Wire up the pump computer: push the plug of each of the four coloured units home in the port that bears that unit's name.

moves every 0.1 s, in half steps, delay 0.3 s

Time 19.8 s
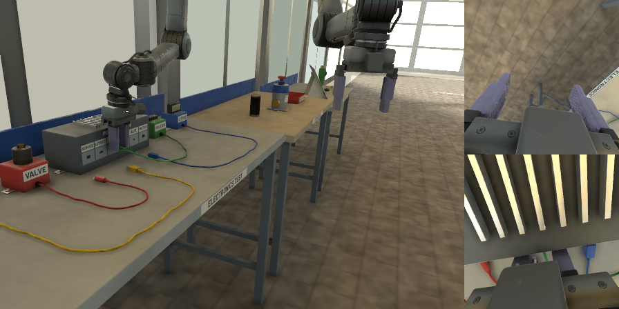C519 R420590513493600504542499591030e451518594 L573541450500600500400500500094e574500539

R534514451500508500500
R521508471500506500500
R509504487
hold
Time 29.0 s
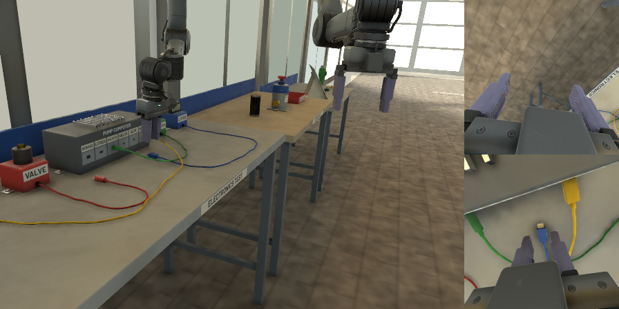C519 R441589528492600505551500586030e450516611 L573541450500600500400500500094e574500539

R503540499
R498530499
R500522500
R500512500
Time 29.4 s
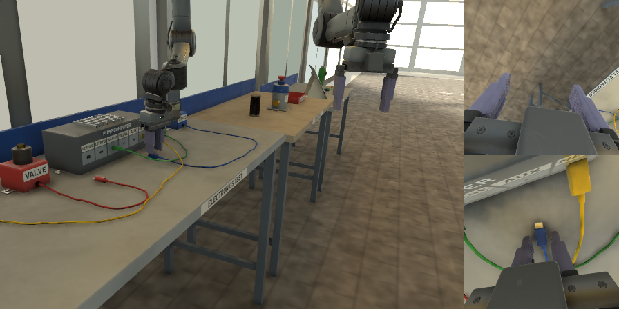C519 R443598527492600505551500586030e455516608 L573541450500600500400500500094e574500539

hold
hold
R500500500498500499470
hold
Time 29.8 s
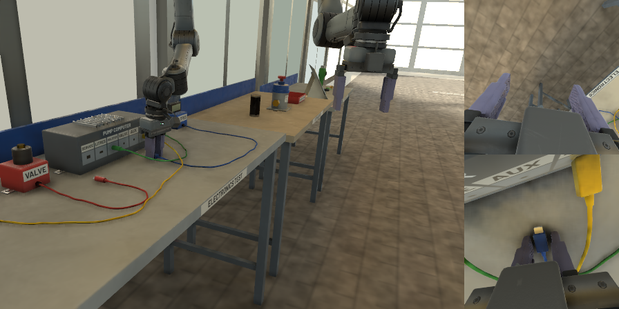C519 R443602527492600505551500586030e459517607 L573541450500600500400500500094e574500539

hold
hold
hold
hold
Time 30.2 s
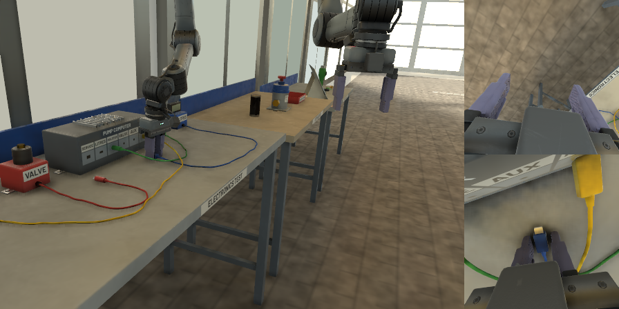C519 R443602527493600504551500586030e459517607 L573541450500600500400500500094e574500539

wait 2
R499486497
R498470496502498501500
R492448487502496501500
R485434479500494500500
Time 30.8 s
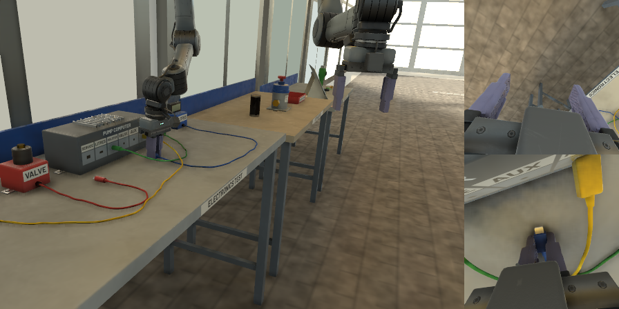C519 R443602527493600504551500586017e459517607 L573541450500600500400500500094e574500539

R472450451499492497500
R460476426501492498500
R455490411500494500500
R451496413499494502500
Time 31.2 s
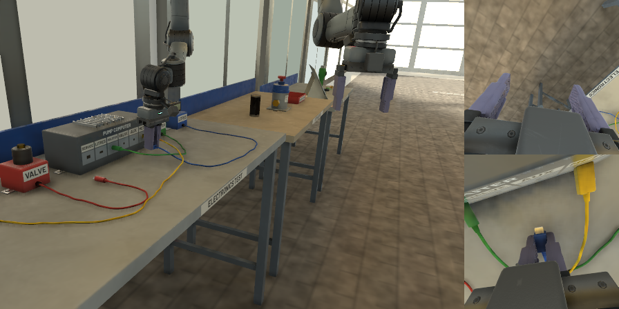C519 R441591525492600504548500588017e452517608 L573541450500600500400500500094e574500539

R450506422500492500500
R451512432498494499500
R455516463
R460518495
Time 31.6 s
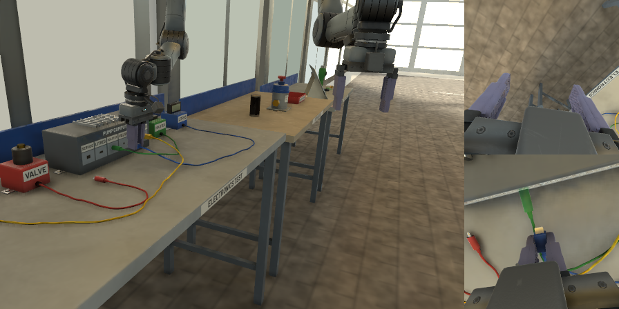C519 R431588507492600504544500590017e450518591 L573541450500600500400500500094e574500539

R468514513
R476504511
R487500506
hold
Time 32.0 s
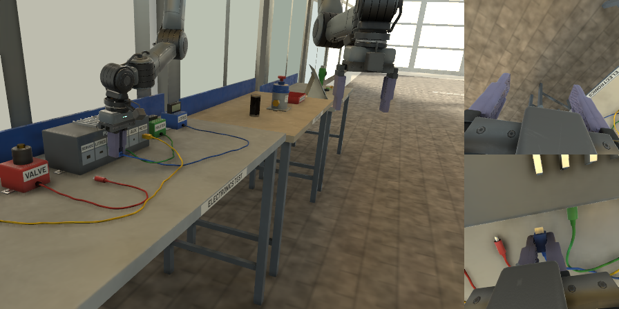C519 R422592499493600503541500591017e450517580 L573541450500600500400500500094e574500539

hold
hold
R493500503
R488500504
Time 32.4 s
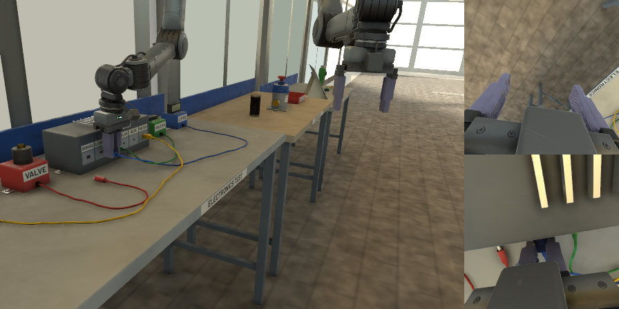C519 R418592500493600503541500591017e450517581 L573541450500600500400500500094e574500539

R484500506
R483500508502500501500
R479498510502500504500
R474496511501500506500
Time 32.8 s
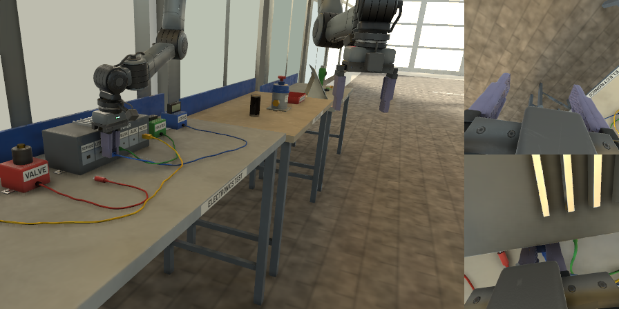C519 R417592501493600503541500591017e449517581 L573541450500600500400500500094e574500539

R463494516503500507500
R454492520503502509500
R454490520
R460492517
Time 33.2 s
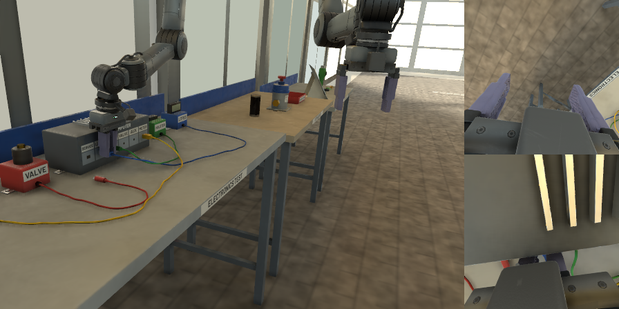C519 R414592502492600503540500592017e449517582 L574541450500600500400500500094e574500539

R472494510504502505500
R484496506502502504500e488498504
R493498503502502501500e494498506
R500500500500502500500
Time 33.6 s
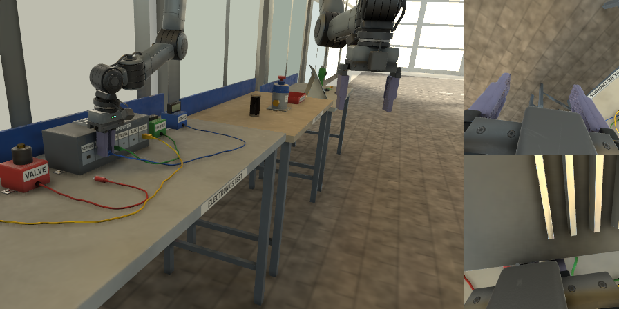C519 R413592502492600503540500592017e448517583 L574541450500600500400500500094e574500539

R502500501
hold
hold
R502500501500500500513
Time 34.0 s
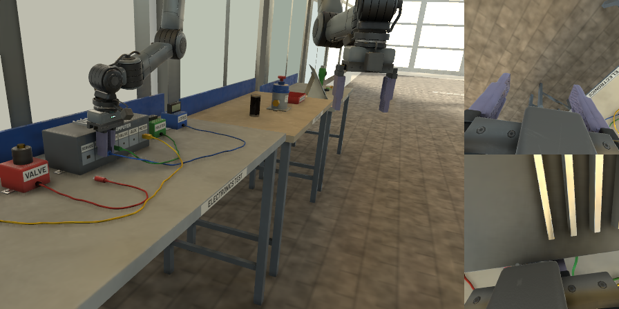C519 R413592502492600503541500591017e448517583 L572541450500600500400500500094e574499539

hold
hold
hold
hold
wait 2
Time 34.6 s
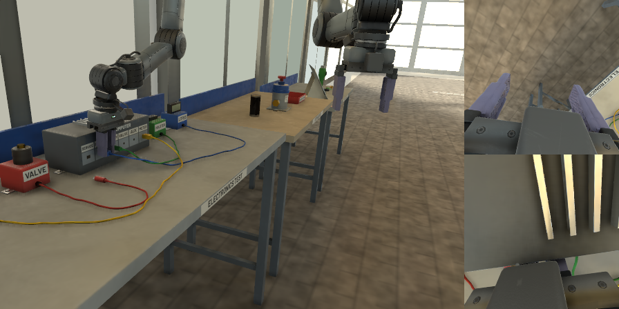C519 R414592502492600503541500591030e448517583 L573541450500600500400500500094e574499539

hold
R504490498
R509476494
R517458485
R520448473500498500500
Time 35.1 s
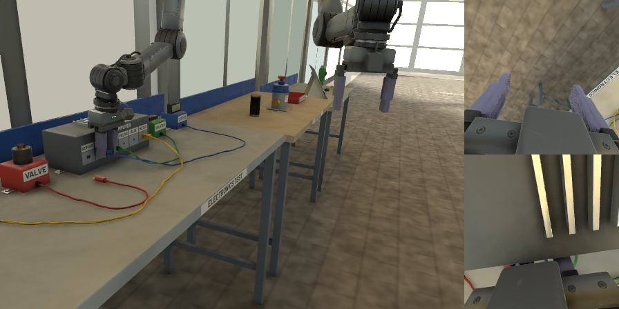C519 R414592502492600503541501591030e448517583 L573541450500600500400500500094e574499539

R510472444
R496504421
R491518415
R489518426500498500500
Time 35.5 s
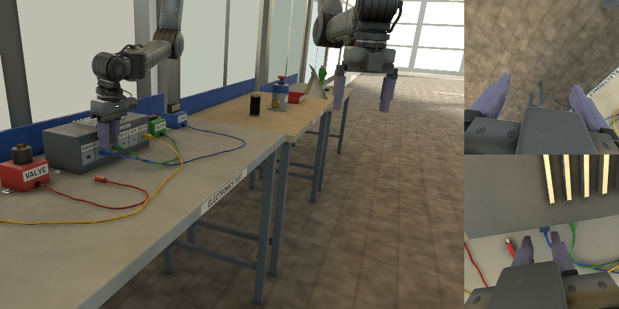C519 R417583498492600503540501592030e446517582 L573541450500600500400500500094e574499539

R492514447
R496508466
R498504484500500500500
hold
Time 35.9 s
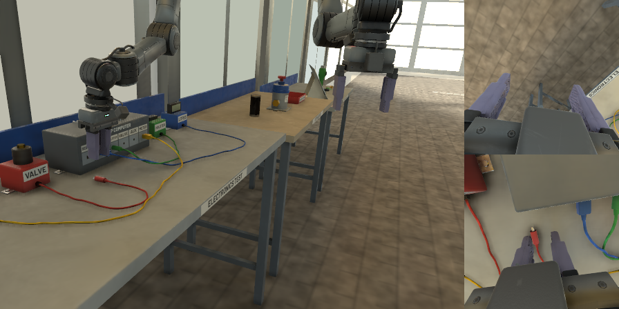C519 R415587480492600503539500592030e444512561 L573541450500600500400500500094e574500539

hold
hold
R508506498
R516514494
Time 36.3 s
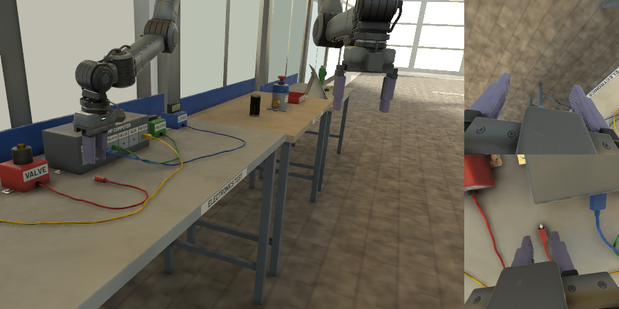C519 R415588478492600503539500592030e444511559 L573541450500600500400500500094e574499539

R517532492
R513546494
R508546495
R501540498
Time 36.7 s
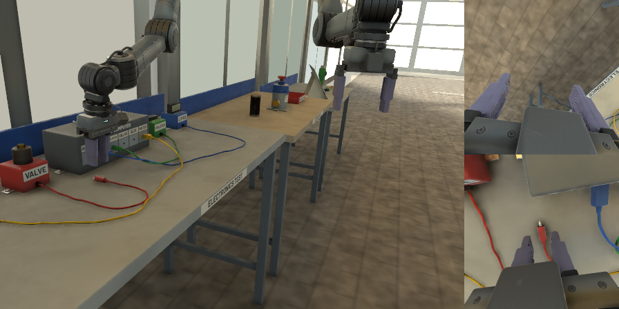C519 R417591477492600503539500592030e445510557 L573541450500600500400500500094e574499539

R500530500
R500522500
R501512498
hold
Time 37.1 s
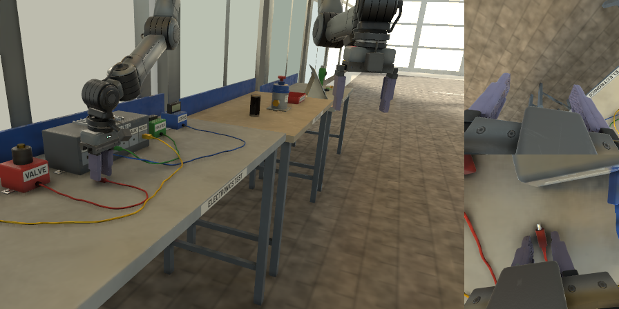C519 R418600476492600504539500592030e446508552 L573541450500600500400500500094e574499539

hold
R501500503500500500470
hold
hold
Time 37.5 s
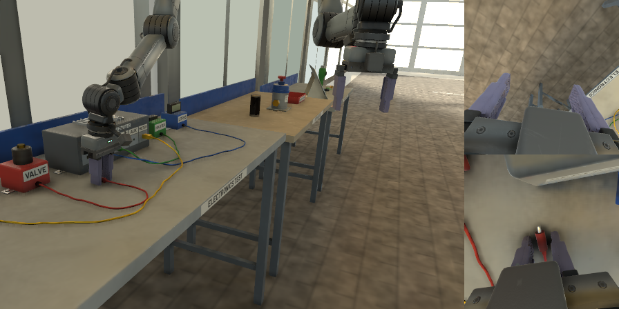C519 R418602476492600503539500592030e446507551 L573541450500600500400500500094e574499539

hold
hold
hold
hold
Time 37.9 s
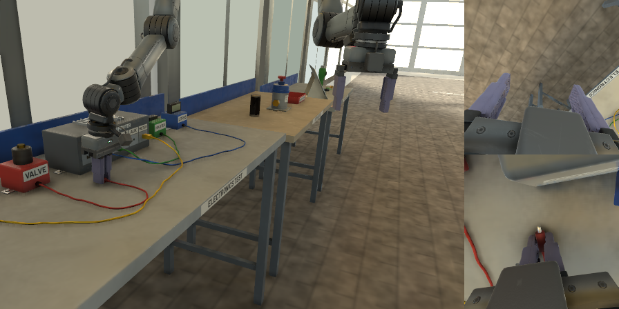C519 R418602476492600503539500592013e446507551 L573541450500600500400500500094e574499539

hold
R499488502
R499472504
R505448515
R513434528
R524450554
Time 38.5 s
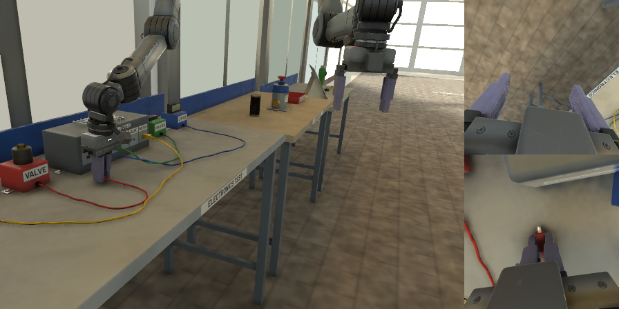C519 R418599477492600503539500592012e446508554 L573541450500600500400500500094e574499539

R534476579503502499500
R540494593
R539500594
R539502594500502500500
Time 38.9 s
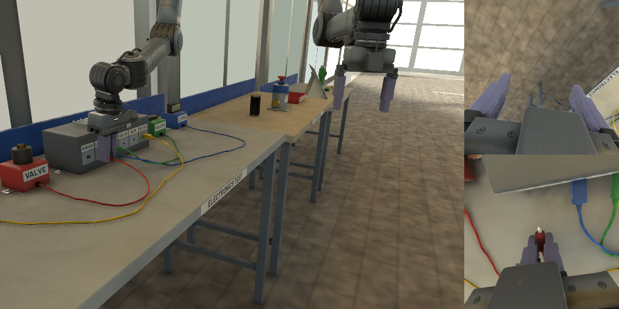C519 R423588488492600503540500592012e448515570 L573541450500600500400500500094e574499539

R539502594
R534506591
R523512582
R499518557
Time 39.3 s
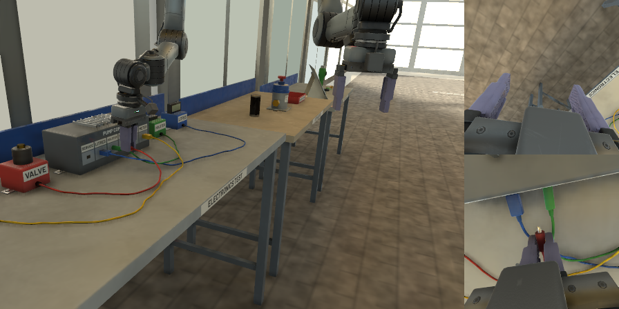C519 R430588506492600503541500591012e450518587 L573541450500600500400500500094e574499539

R478520534e513498528
R470512516e507498514
R474504511
R487502506
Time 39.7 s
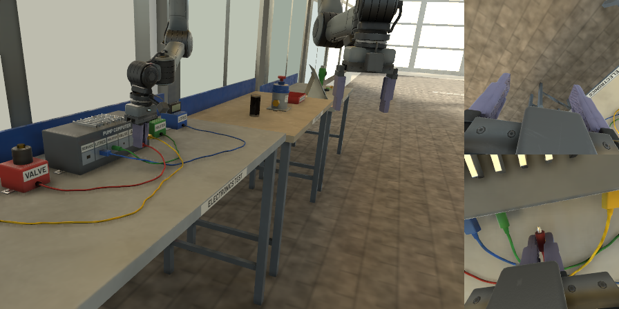C519 R432592522492600504541500591012e453517604 L573541450500600500400500500094e574500539

hold
hold
hold
R493500503
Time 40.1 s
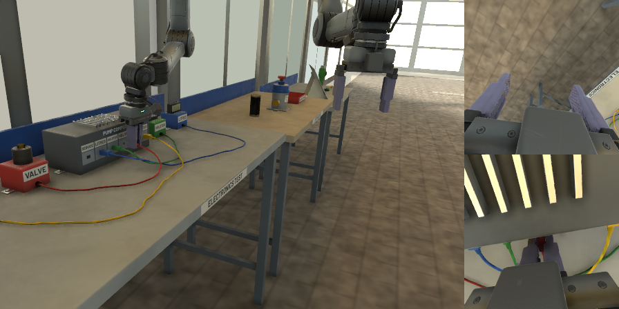C519 R429592523492600504541500591012e454517605 L573541450500600500400500500094e574499539

R487500506
R484498506
R483498508
R477498509501500503500
R474498511502500504500
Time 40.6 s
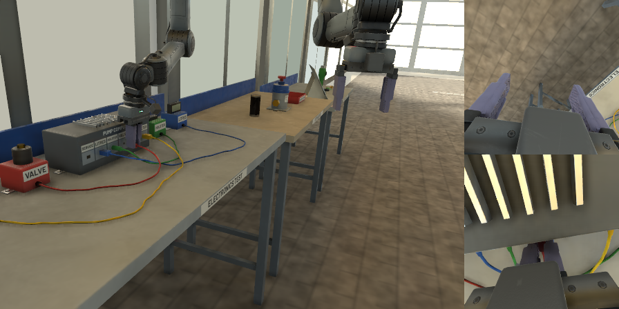C519 R427592524492600504541500591012e454517605 L573541450500600500400500500094e574499539

R460496517503500507500
R451494520503502509500
R455492518
hold
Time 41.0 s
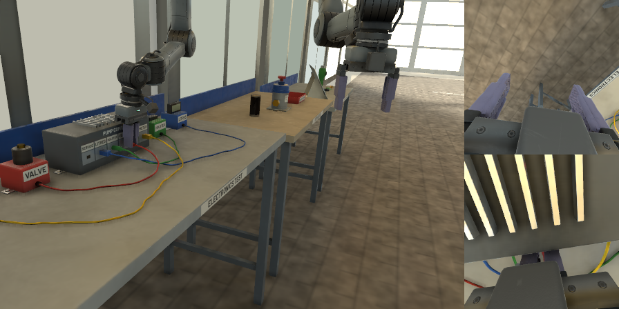C519 R425592524493600504540500592012e454517606 L574541450500600500400500500094e574499539

R472494510503502507500
R484496506502502504500
R493498503502502501500
R500500500500502500500
